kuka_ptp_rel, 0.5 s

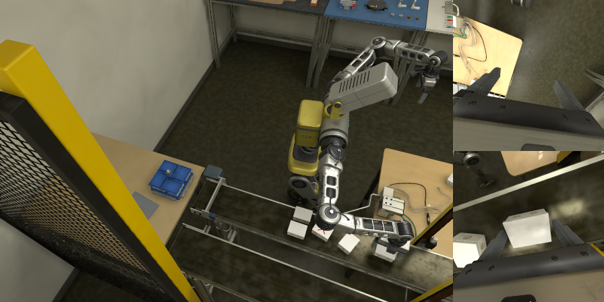R joints 68 93 -75 102 -90 83 -70, 339 -498 34, 0 0 -100, 98 -20 0, 94. L joints 126 50 -106 89 -67 103 -142, 449 280 257, 0 0 -100, 0 100 0, 110. Torso joints 405. Base. Camera -101 -1115 1456, -21 56 -80, 96 26 -8

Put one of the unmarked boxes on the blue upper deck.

R: PTP_REL {A1 1.57, A2 2.18, A3 2.70, A4 1.36, A5 1.43, A6 4.05, A7 0.27}
R: GRIP(70.3)
L: PTP_REL {A1 0.03, A2 0.06, A3 0.01, A4 0.07, A5 0.00, A6 0.01, A7 0.02}
